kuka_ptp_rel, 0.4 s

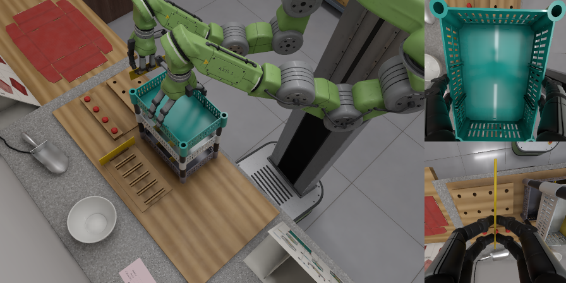R joints 32 0 67 59 121 154 -5, 507 -428 211, 20 0 -98, -3 100 0, 0, tips 19 -6 145, 18 6 146, -18 5 146, -18 -7 145. L joints -39 43 63 10 65 -151 109, 520 -166 323, 1 -6 -100, -99 -12 0, 126, tips 18 82 141, 18 -82 141, -18 -82 141, -18 83 141. Torso joints 838. Base. Camera 822 337 1184, -32 -36 -88, -82 57 6

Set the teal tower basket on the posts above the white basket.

R: PTP_REL {A1 -0.14, A2 -0.02, A3 0.03, A4 0.01, A5 -0.09, A6 0.02, A7 0.08}
L: PTP_REL {A1 -2.01, A2 -0.08, A3 -2.13, A4 1.26, A5 -2.14, A6 2.49, A7 -0.12}
